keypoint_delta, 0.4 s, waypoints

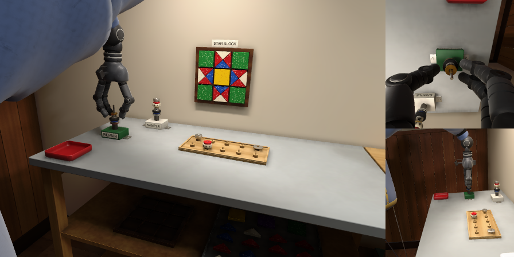R -275 238 903, -3 100 0, -93 -3 36, 38, tips 0 -31 176, 15 29 178, -15 29 178. Camera 331, 1 31 95, 100 -3 0

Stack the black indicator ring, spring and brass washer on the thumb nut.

R501517500503501498495500501t500500500i500501500m500501500
